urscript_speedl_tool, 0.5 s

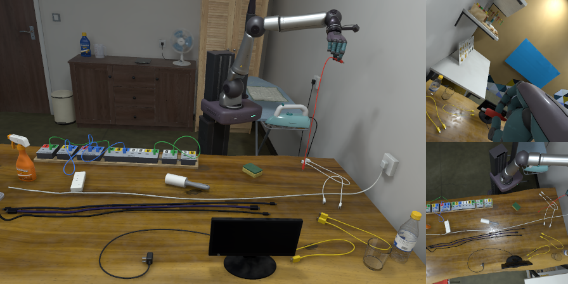R 553 254 1399, -5 95 -32, -6 -32 -95, 0, tips 18 35 106, 19 56 108, 7 45 63, -10 43 56, -22 42 51. Base. Camera 1647, 3 43 90, 100 -7 0

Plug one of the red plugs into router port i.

speedl(in_tool([0.000, 0.000, 0.000, 0.00, 0.00, 0.00]), a=5)
rq_move(254)
set_thumb([0.000, 0.000, 0.000])
set_index([0.000, 0.000, 0.000])
set_middle([0.000, 0.000, 0.000])
set_ring([0.000, 0.000, 0.000])
set_little([0.000, 0.000, 0.000])
set_base([0.000, 0.000, 0.000])
